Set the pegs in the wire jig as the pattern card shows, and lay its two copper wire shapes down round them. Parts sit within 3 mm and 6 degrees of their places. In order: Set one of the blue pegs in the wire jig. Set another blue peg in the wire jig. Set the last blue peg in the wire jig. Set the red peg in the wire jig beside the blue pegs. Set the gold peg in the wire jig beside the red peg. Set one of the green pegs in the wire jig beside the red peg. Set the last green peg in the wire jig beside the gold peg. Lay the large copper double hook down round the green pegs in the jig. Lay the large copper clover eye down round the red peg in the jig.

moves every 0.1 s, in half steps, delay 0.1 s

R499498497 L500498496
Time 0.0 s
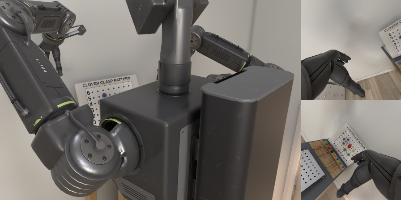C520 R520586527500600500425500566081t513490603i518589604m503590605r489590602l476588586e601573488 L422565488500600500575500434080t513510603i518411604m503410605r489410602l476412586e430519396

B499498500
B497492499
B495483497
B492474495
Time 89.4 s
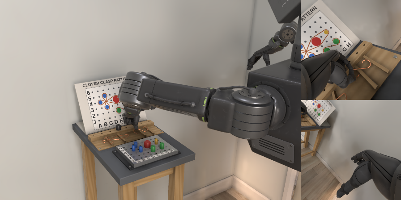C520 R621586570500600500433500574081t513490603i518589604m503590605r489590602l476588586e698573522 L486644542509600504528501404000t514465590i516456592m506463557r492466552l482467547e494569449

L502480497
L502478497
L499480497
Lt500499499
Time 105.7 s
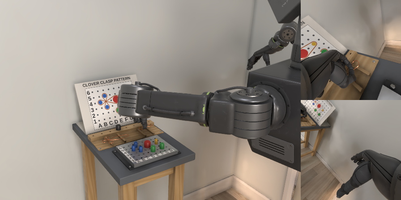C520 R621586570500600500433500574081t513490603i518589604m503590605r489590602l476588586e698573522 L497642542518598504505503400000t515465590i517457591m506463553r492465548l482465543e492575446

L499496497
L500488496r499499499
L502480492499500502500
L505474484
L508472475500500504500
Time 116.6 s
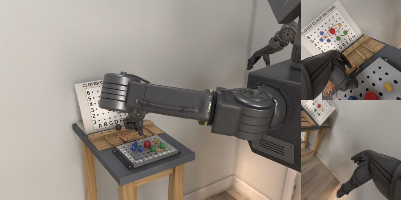C520 R621586570500600500433500574081t513490603i518589604m503590605r489590602l476588586e698573522 L492637516512599507545501411009t515476591i515447592m506463556r492465550l482466545e483563425

L566504455m500500501e497504482
L553506464
L538510474
L524510482
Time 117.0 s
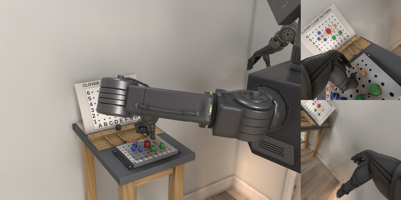C520 R621586570500600500433500574081t513490603i518589604m503590605r489590602l476588586e698573523 L502637509512599507545500411009t515476591i515447592m506463557r492465551l482466546e482563420

L513508489501500498500
L507504492m500500499r500500499
Ll500500499
hold
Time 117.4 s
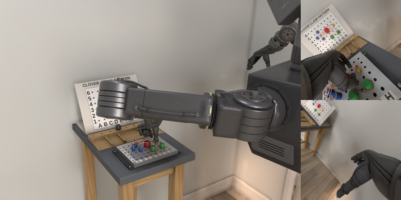C520 R621586570500600500433500574081t513490603i518589604m503590605r489590602l476588586e698573523 L505639507513599507545500411009t515476591i515447592m506463557r492465551l482466546e482565419

L499500497m500500499
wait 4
L498500499
hold
hold
hold
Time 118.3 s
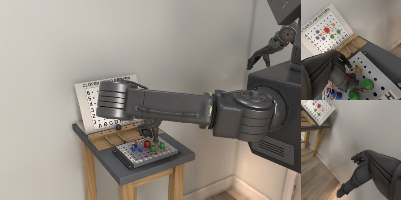C520 R621586570500600500433500574081t513490603i518589604m503590605r489590602l476588586e698573523 L505639507513599507545500411009t515476591i515447592m506463556r492465550l482466545e482565419

hold
L504500498
hold
L504504498
L501506498
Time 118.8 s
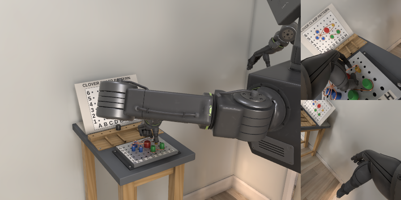C520 R621586570500600500433500574081t513490603i518589604m503590605r489590602l476588586e698573523 L505639507513599507545500411009t515476591i515447592m506463556r492465550l482466545e482565419

L501510498
L499512497
L499514497
L499514497
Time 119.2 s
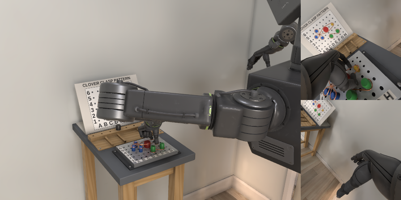C520 R621586570500600500433500574081t513490603i518589604m503590605r489590602l476588586e698573523 L505641507513599507545500411009t515476591i515447592m506463556r492465550l482466545e482566420

L501514498
L501514498
hold
hold
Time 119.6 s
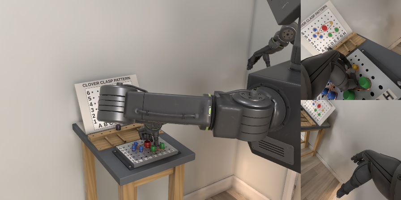C520 R621586570500600500433500574081t513490603i518589604m503590605r489590602l476588586e698573523 L505643507513599507545500411009t515476591i515447592m506463556r492465550l482466545e482568420

hold
L499500497i500504499r500499499
Lt500499499i500501499r500500499
Lt500501500i500499500r500501500
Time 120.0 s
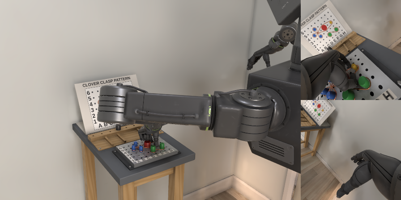C520 R621586570500600500433500574081t513490603i518589604m503590605r489590602l476588586e698573523 L505644507513599507545500411008t515476591i515447592m506463556r492465549l482466545e482569420

Lt500502500r500501501
Lt500503500i500498500
Lt500503500i500497500
Li500497500
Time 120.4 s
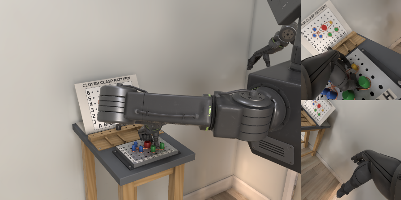C520 R621586570500600500433500574081t513490603i518589604m503590605r489590602l476588586e698573523 L505644507513599507545500411012t515479590i515445592m506463556r492466550l482466545e482569420

Lr500499500
L501498498
L501484498
L499466497t500501500i500498500
L497436494499498502500t499502500i499496500m500500503r500500502l500500501
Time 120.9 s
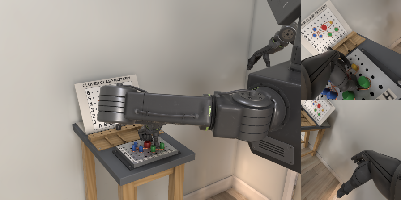C520 R621586570500600500433500574081t513490603i518589604m503590605r489590602l476588586e698573523 L505643507513599507545500411014t515480590i515443592m506463556r492465550l482466545e482568420

L493412489497496505500m500500505l500500502e502438485
L483396474495494509500l500500503
L468392456493494512500m500500503r500500502l500500501
L453400438493492512500m500500502l500500501
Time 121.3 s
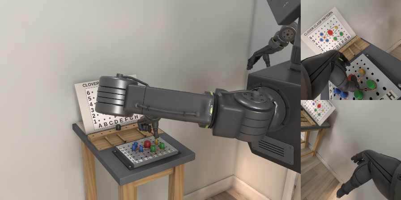C520 R621586570500600500433500574081t513490603i518589604m503590605r489590602l476588586e698573523 L504631506511599506547500412018t514482590i514439592m506463560r492465552l482466547e482560417

L444410428493492512500r500500502l500500501
L445426431492492509500
L452442440492494509500
L463458453r500501501l501500501e509480449
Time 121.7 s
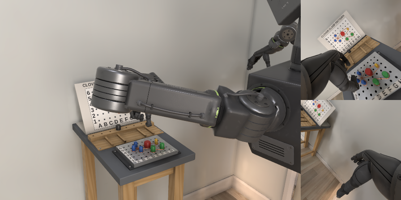C520 R621586570500600500433500574081t513490603i518589604m503590605r489590602l476588586e698573523 L495616496504600503551501414018t514482591i514439592m506463562r492465554l481466548e482553404

L474470464494498506500r500501502l501501502e507486465
L485482478498498503500r500501501l500500501
Ll500501501
hold
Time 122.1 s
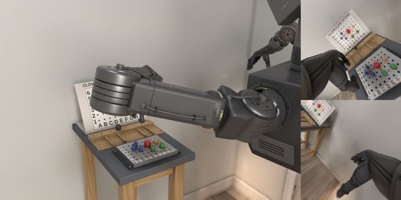C520 R621586570500600500433500574081t513490603i518589604m503590605r489590602l476588586e698573523 L490610489500600500552500415018t514482590i514439592m506463562r492466555l482467550e484551397

hold
hold
hold
hold
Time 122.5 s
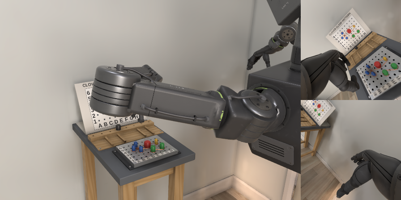C520 R621586570500600500433500574081t513490603i518589604m503590605r489590602l476588586e698573523 L490610489500600500553500415018t514482590i514439592m506463562r492466555l482467550e484551396

hold
hold
hold
hold
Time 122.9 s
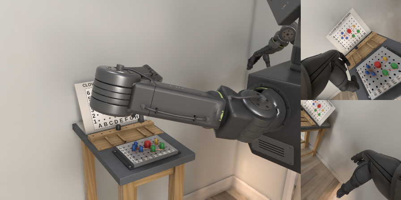C520 R621586570500600500433500574081t513490603i518589604m503590605r489590602l476588586e698573523 L490610489500600500553500415018t514482590i514439592m506463562r492466555l482467550e484551396

done
